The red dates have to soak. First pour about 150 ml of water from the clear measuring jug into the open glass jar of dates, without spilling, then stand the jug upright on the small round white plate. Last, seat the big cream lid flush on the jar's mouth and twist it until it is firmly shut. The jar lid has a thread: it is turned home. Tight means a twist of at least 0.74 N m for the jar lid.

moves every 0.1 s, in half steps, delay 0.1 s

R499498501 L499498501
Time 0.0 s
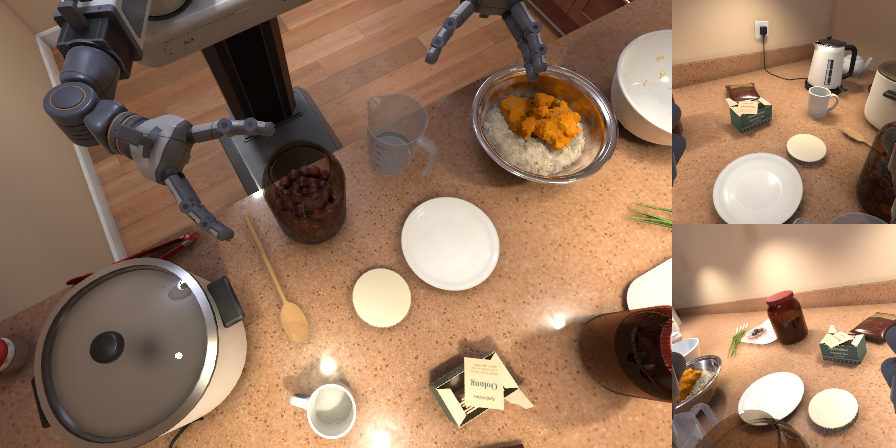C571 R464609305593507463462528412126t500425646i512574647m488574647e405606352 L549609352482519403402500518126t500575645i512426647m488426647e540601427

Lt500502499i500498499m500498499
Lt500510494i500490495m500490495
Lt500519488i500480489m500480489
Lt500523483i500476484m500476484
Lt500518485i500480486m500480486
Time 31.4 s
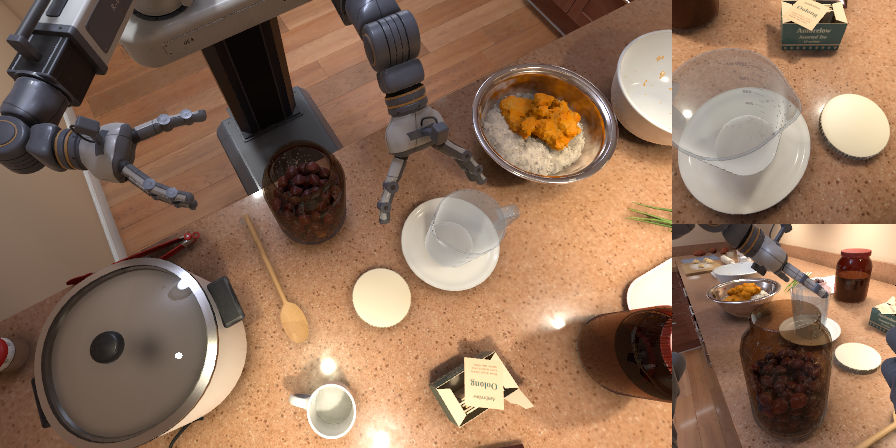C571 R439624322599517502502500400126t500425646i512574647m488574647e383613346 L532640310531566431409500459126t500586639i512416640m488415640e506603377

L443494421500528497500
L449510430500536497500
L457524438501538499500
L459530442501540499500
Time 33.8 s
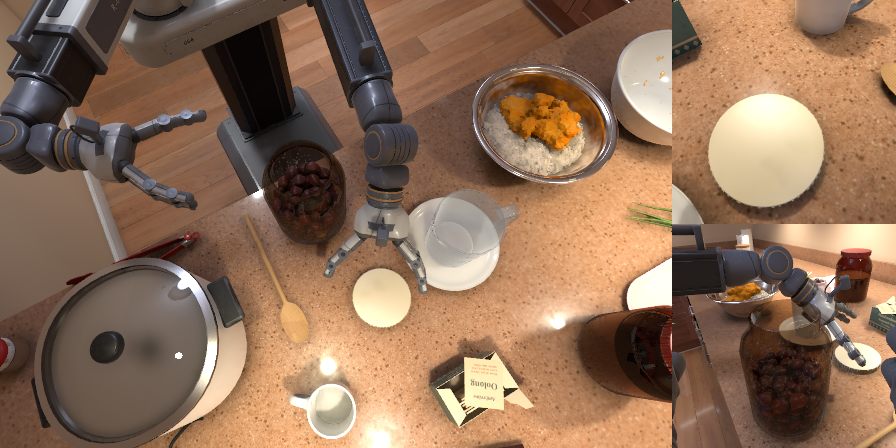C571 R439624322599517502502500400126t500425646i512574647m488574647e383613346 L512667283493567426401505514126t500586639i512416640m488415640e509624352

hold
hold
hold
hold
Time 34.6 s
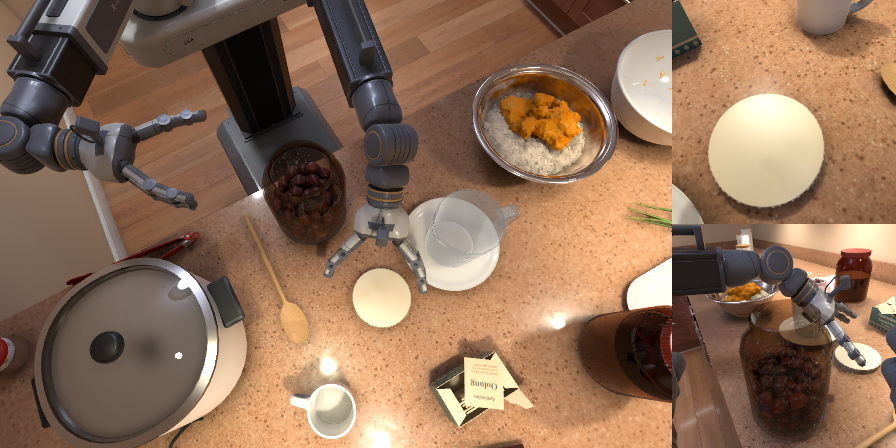C571 R439624322599517502502500400126t500425646i512574647m488574647e383613346 L512667283493567426401505514126t500586639i512416640m488415640e509624352

hold
hold
hold
hold
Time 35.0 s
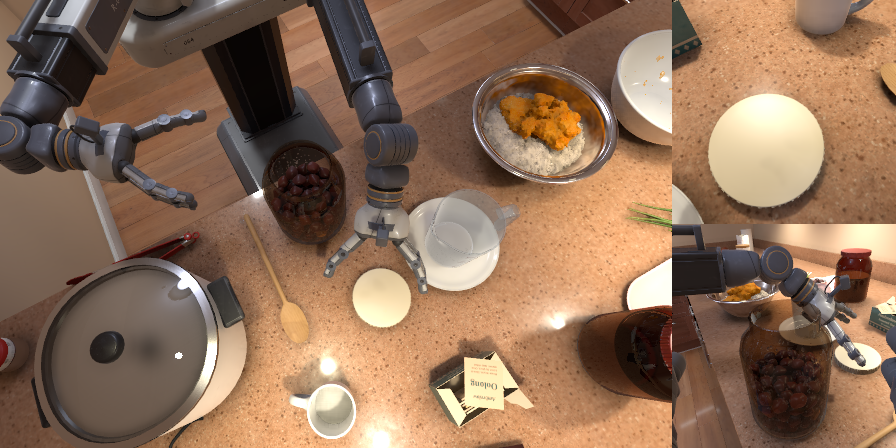C571 R439624322599517502502500400126t500425646i512574647m488574647e383613346 L512667283493567426401505514126t500586639i512416640m488415640e509624352

hold
hold
hold
hold
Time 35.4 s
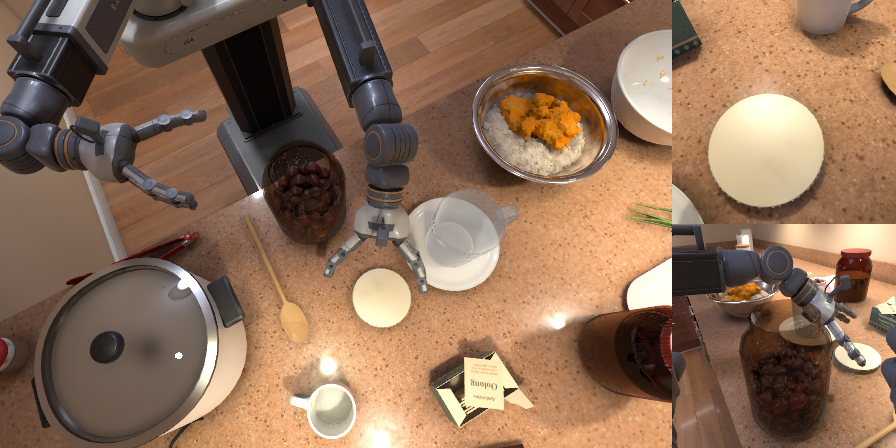C571 R439624322599517502502500400126t500425646i512574647m488574647e383613346 L512667283493567426401505514126t500586639i512416640m488415640e509624352

L501500501t500499501
L506510497t500494504i500505503m500505503
L510524493
L514536489t500494504
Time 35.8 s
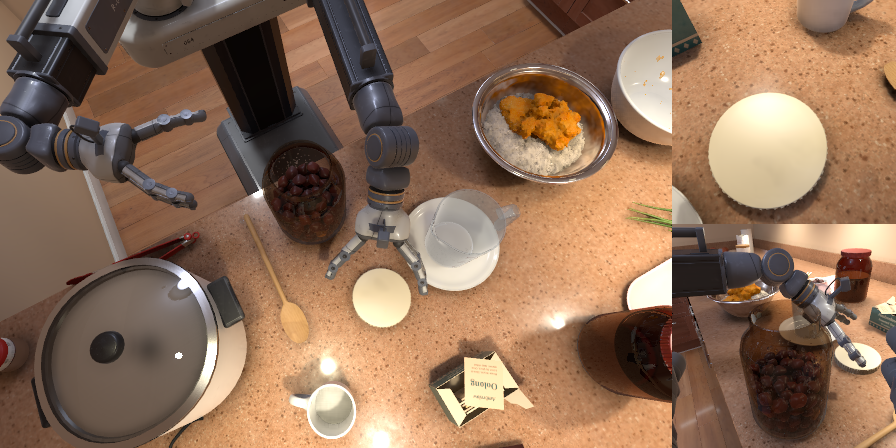C571 R439624322599517502502500400126t500425646i512574647m488574647e383613346 L512669282493567426401505514126t500583641i512417641m488417641e509625352

L515544487t500495503i500504503m500504503
L513548487i500503502m500503502
L510546490i500504502m500504502
L504536496t500495502i500505502m500504502
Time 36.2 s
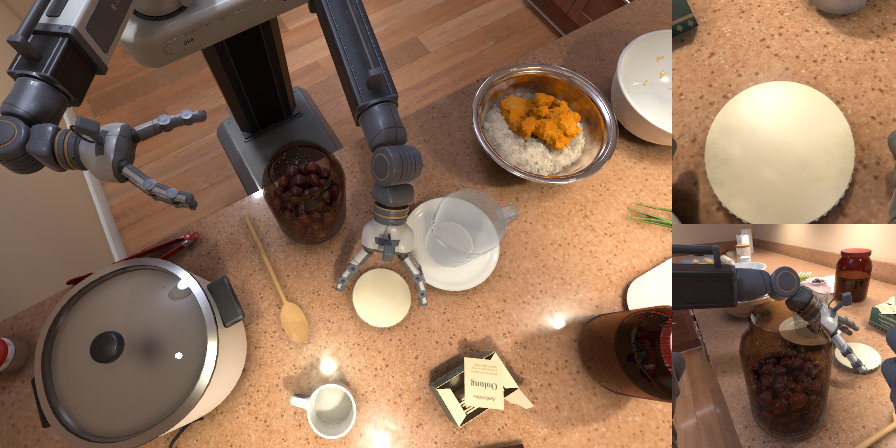C571 R439624322599517502502500400126t500425646i512574647m488574647e383613346 L515679279493567426401505514126t500578644i512422644m488421644e512633348

L501522499t500499500i500502501m500502501
L500508500t500494502i500505502m500505502
Lt500502499i500499500m500500501
hold
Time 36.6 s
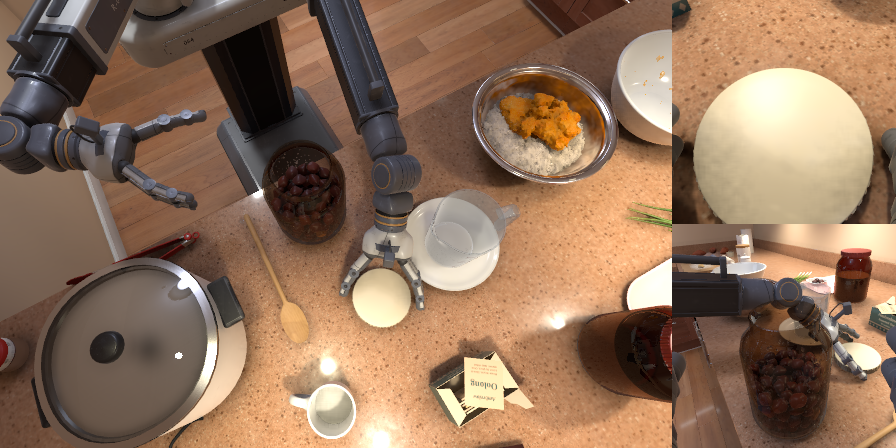C571 R439624322599517502502500400126t500425646i512574647m488574647e383613346 L516683278493567426401505514126t500573646i512426646m488425646e513638347

Lm500498499
hold
hold
hold
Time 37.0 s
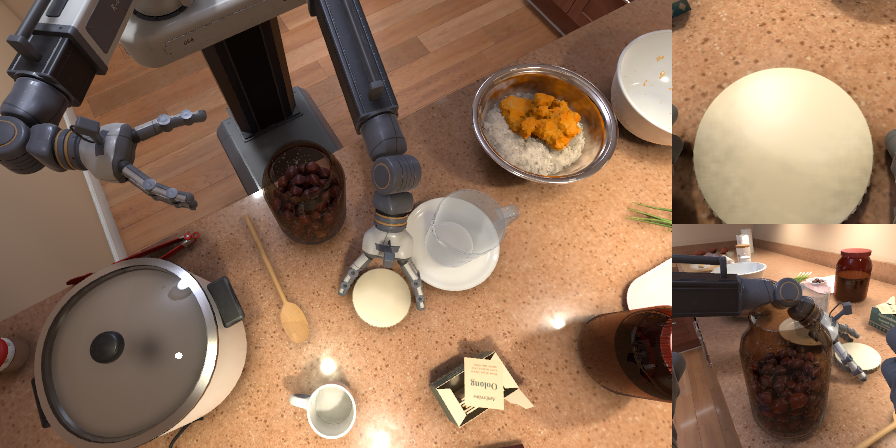C571 R439624322599517502502500400126t500425646i512574647m488574647e383613346 L516683278493567426401505514126t500577645i512424646m488424645e513638347

hold
hold
Lt500499500i500501500
Lt500489501i500509501m500508502
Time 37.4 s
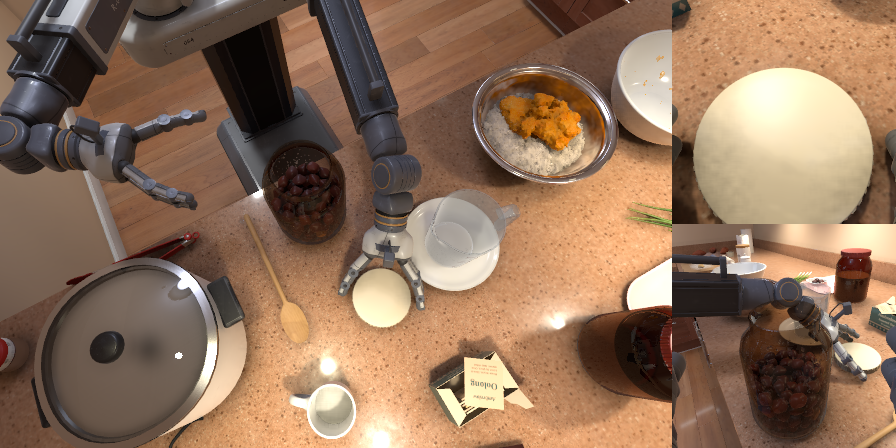C571 R439624322599517502502500400126t500425646i512574647m488574647e383613346 L516683278493567426401505514126t500577645i512424646m488424645e513638347

Lt500486501i500512501m500511502
Lt500487500i500513500m500511501
Lt500492500i500511500m500512500
Lt500494500i500504500m500509500
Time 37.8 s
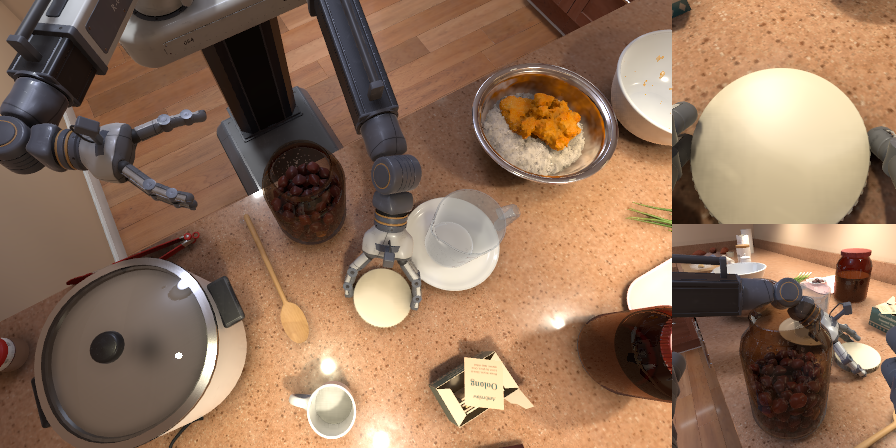C571 R439624322599517502502500400126t500425646i512574647m488574647e383613346 L516683278493567426401505514109t500563645i512438647m488434647e513638347

Lt500505500m500501500
Lt500499502i500503501m500503502
Lt500492503i500508501m500507502
Lt500487503i500510501m500511502
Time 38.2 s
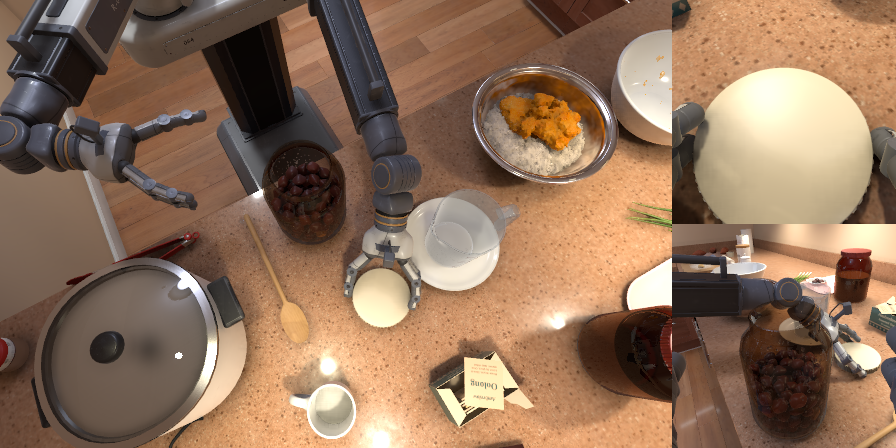C571 R439624322599517502502500400126t500425646i512574647m488574647e383613346 L516683278493567426401505514108t500565646i512442647m488436647e513638347

Lt500489502
Lt500488500i500508500m500515501
Lt500488501m500517502
Lt500487501i500506500m500518502
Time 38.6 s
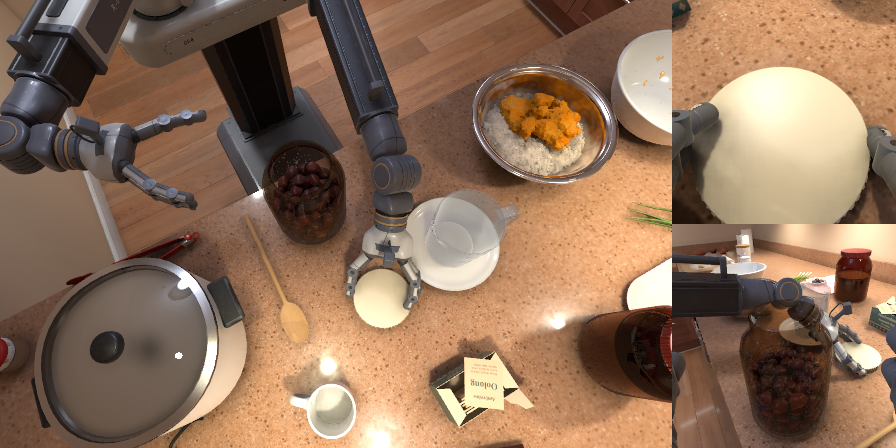C571 R439624322599517502502500400126t500425646i512574647m488574647e383613346 L516683278493567426401505514100t500561647i512450648m488436646e513638347

Lt500486501m500519502
Li500503500
Lt500488501i500501500m500515502
Lt500490501i500499500m500514502
